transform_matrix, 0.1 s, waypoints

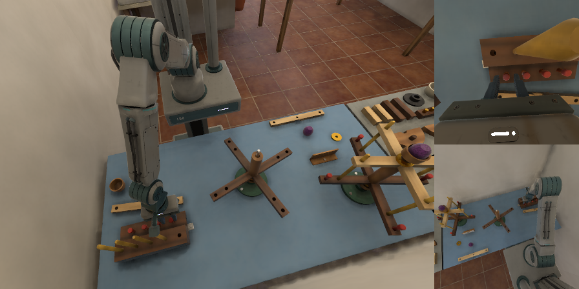R 576 -179 81, 14 -1 -99, 1 -100 1, 31. Base. Camera 767 -11 799, -53 9 -84, 24 97 -5
matrix: 0.989 0.008 0.145 0.576 0.009 -1.000 -0.005 -0.179 0.145 0.006 -0.989 0.081; gripper: 0.031
base: 0.000 0.000 0.000

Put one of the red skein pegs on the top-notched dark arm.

matrix: 0.989 0.008 0.145 0.576 0.009 -1.000 -0.005 -0.177 0.145 0.006 -0.989 0.049
